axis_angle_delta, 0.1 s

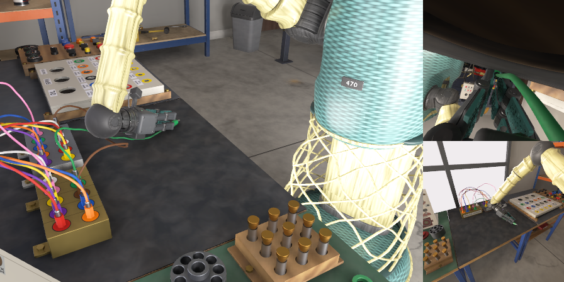R 537 -387 30, -93 -6 -37, 7 -100 0, 8. Base. Camera 1173 352 531, -64 -57 -51, -67 75 0

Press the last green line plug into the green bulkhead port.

position: 0.0 0.0 0.0; rotation: -0.06 -1.00 -0.03 0.4; gripper: 0.0
base: 0.0 0.0 0.0
